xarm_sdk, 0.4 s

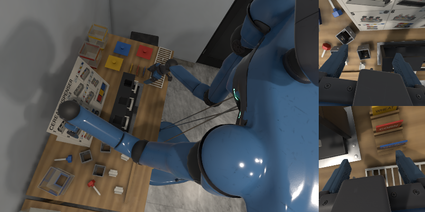R 407 -306 69, 52 11 -85, 20 -98 0, 94. L 541 203 253, 0 0 -100, 0 -100 0, 94. Base. Camera 258 332 1179, -1 -39 -92, -90 -40 18
right.set_servo_cartesian([406.9, -305.6, 68.7, 179.9, -32.0, 11.7])
right.set_gripper_position(850)
left.set_servo_cartesian([540.8, 203.5, 253.2, -179.9, 0.2, 0.0])
left.set_gripper_position(850)
base.move(0.0, 0.0, 0.0)

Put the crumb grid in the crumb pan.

right.set_servo_cartesian([405.1, -304.8, 69.9, 179.8, -32.1, 11.8])
left.set_servo_cartesian([538.6, 204.4, 254.3, -180.0, 0.0, 0.0])
base.move(9.4, -4.3, 0.0)
